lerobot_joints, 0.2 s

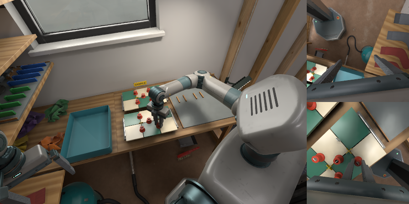R joints 77 25 -78 116 -98 100 165, 508 -61 69, 0 0 -100, -97 -23 0, 27. L joints -5 120 16 112 121 -88 27, 435 479 315, 0 0 -100, 0 100 0, 128. Torso joints 610. Base. Camera 88 289 817, 56 -43 -70, -65 -75 -6
{"right_j1.pos": 77.1, "right_j2.pos": 25.3, "right_j3.pos": -78.2, "right_j4.pos": 115.5, "right_j5.pos": -98.1, "right_j6.pos": 100.5, "right_j7.pos": 164.8, "right_grip.pos": 21, "left_j1.pos": -4.5, "left_j2.pos": 119.8, "left_j3.pos": 15.8, "left_j4.pos": 112.4, "left_j5.pos": 121.2, "left_j6.pos": -87.7, "left_j7.pos": 27.0, "left_grip.pos": 100, "t1.pos": 609.7, "forward.pos": 0.0, "left.pos": 0.0, "turn_left.pos": 0.0}

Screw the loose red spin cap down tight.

{"right_j1.pos": 77.0, "right_j2.pos": 25.4, "right_j3.pos": -78.1, "right_j4.pos": 115.6, "right_j5.pos": -98.2, "right_j6.pos": 100.4, "right_j7.pos": 165.2, "right_grip.pos": 18, "left_j1.pos": -4.5, "left_j2.pos": 119.9, "left_j3.pos": 15.8, "left_j4.pos": 112.4, "left_j5.pos": 121.3, "left_j6.pos": -87.6, "left_j7.pos": 27.1, "left_grip.pos": 100, "t1.pos": 609.7, "forward.pos": 0.0, "left.pos": 0.0, "turn_left.pos": 0.0}
